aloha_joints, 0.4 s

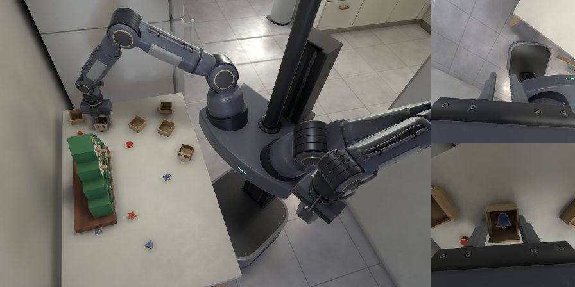R joints 29 50 -26 81 10 37 79, 409 -541 26, 0 0 -100, -76 65 0, 53. L joints -47 -31 -42 130 -41 81 18, 236 322 295, 0 0 -100, 0 -100 0, 25. Torso joints 587. Base. Camera 661 361 1012, -45 -41 -80, -73 67 7
[-0.812, -0.537, -0.738, 2.263, -0.709, 1.405, 0.322, 0.23, 0.509, 0.878, -0.459, 1.416, 0.174, 0.654, 1.387, 0.48, 0.587, 0.000, 0.000, 0.000]

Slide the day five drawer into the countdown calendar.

[-0.812, -0.537, -0.738, 2.262, -0.709, 1.405, 0.322, 0.23, 0.555, 0.855, -0.375, 1.406, 0.060, 0.668, 1.077, 0.45, 0.587, 0.000, 0.000, 0.001]
